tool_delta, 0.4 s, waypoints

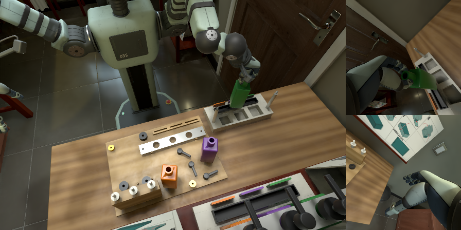R -420 398 270, 1 100 0, -1 0 -100, 81, tips 13 -10 103, 18 89 104, 3 90 105, -11 90 102. L 243 536 485, -1 100 0, -88 -1 -48, 18, tips 13 -23 104, 20 -53 105, 5 -53 105, -9 -36 47. Base. Camera 1536, -3 84 54, 100 3 0

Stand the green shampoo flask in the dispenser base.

R501500500500500500500 L552426513500501450485t501486496i499509497m500506498r500500500 B500500500
